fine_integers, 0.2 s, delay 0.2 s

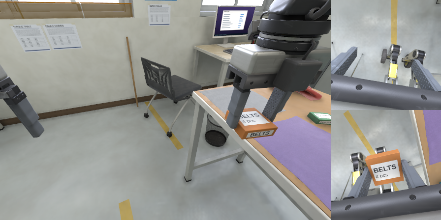R 299 -195 167, -1 0 -100, 0 -100 0, 59. L 349 253 149, 0 0 -100, 0 -100 0, 110. Base. Head -9 36. Camera 126 -13 327, 80 -12 -58, -15 -99 0
29904,-19522,16716,-31400,-11,88,5879,34917,25327,14861,-31413,-21,-15,11000,0,0,0,-1513,6203

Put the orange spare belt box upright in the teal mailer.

29930,-19521,16724,-31400,-12,97,5638,34934,25289,14837,-31412,-19,-9,11000,2440,-165,-1643,-1510,6206
